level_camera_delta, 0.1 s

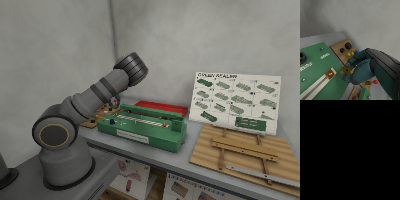R -210 322 798, 1 100 1, -96 0 27, 17, tips 13 24 104, 20 54 105, 6 52 105. Base. Camera 437, -1 34 94, 100 3 0

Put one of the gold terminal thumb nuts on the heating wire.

R508510480499487500485t501510497i499495499m500496499 B500500500
